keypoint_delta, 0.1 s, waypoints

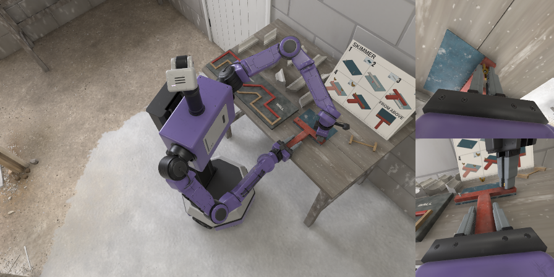R 243 1398 731, 78 17 61, 61 0 -79, 37. L 361 1381 732, 0 100 1, -45 0 -90, 13. Base. Camera 2266, -13 87 48, 99 14 0

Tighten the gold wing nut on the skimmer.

R500498500521502473475502533 L501500500495499526506499470 B500500500
